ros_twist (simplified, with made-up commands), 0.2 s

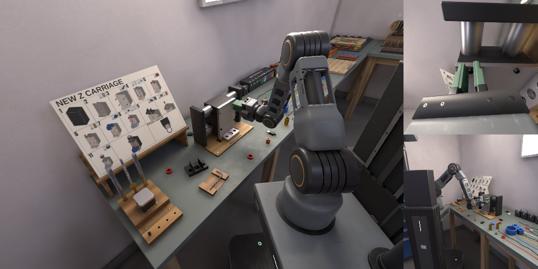R 157 -516 172, 67 -74 0, -16 -14 -98, 15. Base. Camera 337 301 637, 0 -80 -61, -100 6 -8

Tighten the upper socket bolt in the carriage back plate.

twist: {linear: {x: 0.000, y: 0.000, z: 0.000}, angular: {x: -0.30, y: 0.32, z: -0.01}}
gripper: {position: 0.000}
cmd_vel: {linear: {x: 0.000, y: 0.000}, angular: {z: 0.00}}
